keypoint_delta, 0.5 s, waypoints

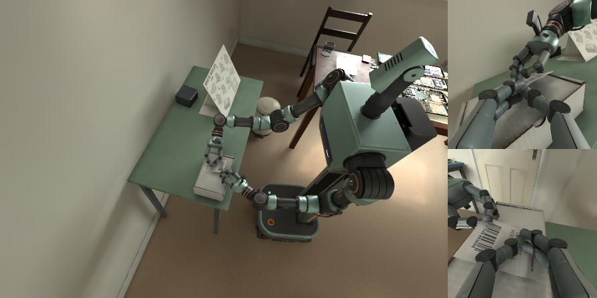R -17 1004 540, -16 47 -87, -98 -15 10, 0, tips 0 -4 145, 12 4 146, -12 6 146. L 46 1002 492, -72 9 69, 68 30 67, 0, tips 0 5 144, 12 -3 146, -12 -6 145. Base. Camera 1906, 4 84 53, 100 -5 0

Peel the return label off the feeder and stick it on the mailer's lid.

R501523500500499501500499501t500516491i500486493m500488495 L501499500502502502496499496t500498499i500503499m500500500 B500500500
